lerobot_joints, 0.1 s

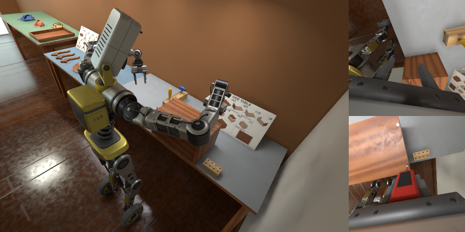R joints 129 75 -116 99 -79 99 19, 403 -411 1135, 2 0 -100, 6 -100 0, 42. L joints 99 60 -101 101 -67 80 103, 417 233 1041, -14 -32 -94, 91 -42 0, 60. Torso joints 485. Base. Camera -301 -732 1780, 58 48 -66, 70 -71 9
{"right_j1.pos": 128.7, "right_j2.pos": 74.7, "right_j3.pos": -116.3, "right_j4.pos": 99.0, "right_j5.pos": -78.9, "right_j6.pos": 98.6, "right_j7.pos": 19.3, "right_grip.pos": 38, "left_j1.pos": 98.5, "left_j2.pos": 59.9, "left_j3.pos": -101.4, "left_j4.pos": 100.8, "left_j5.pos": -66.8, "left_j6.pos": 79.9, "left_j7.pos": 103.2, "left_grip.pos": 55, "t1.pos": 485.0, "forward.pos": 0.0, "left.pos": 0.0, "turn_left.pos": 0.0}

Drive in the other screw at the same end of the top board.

{"right_j1.pos": 127.9, "right_j2.pos": 75.0, "right_j3.pos": -116.5, "right_j4.pos": 99.4, "right_j5.pos": -79.3, "right_j6.pos": 97.8, "right_j7.pos": 19.4, "right_grip.pos": 29, "left_j1.pos": 98.5, "left_j2.pos": 59.9, "left_j3.pos": -101.4, "left_j4.pos": 100.8, "left_j5.pos": -66.8, "left_j6.pos": 79.9, "left_j7.pos": 103.2, "left_grip.pos": 55, "t1.pos": 485.1, "forward.pos": 0.0, "left.pos": 0.0, "turn_left.pos": 0.0}
